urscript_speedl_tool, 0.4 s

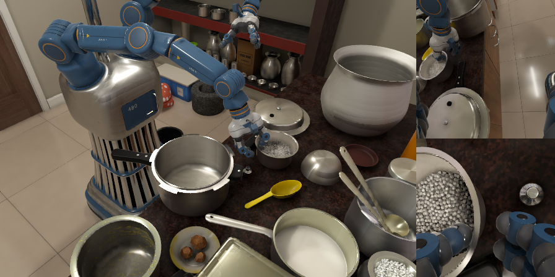R 143 614 695, 38 89 -26, -90 29 -32, 20, tips 0 -24 116, 15 19 117, -15 19 117. L 112 416 1051, -31 57 -76, -79 29 54, 115, tips 0 72 116, 15 -71 117, -15 -71 117. Camera 675, 0 64 77, 100 0 0

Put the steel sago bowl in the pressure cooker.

speedl(in_tool([-0.005, 0.009, -0.005, -0.07, -0.02, 0.01]), a=5) # right
rq_move(229) # right
set_thumb([0.000, 0.000, 0.000]) # right
set_index([0.000, -0.016, 0.006]) # right
set_middle([0.000, -0.016, 0.006]) # right
speedl(in_tool([0.000, 0.000, 0.000, 0.00, 0.00, 0.00]), a=5) # left
rq_move(0) # left
set_thumb([0.000, 0.000, 0.000]) # left
set_index([0.000, 0.000, 0.000]) # left
set_middle([0.000, 0.000, 0.000]) # left
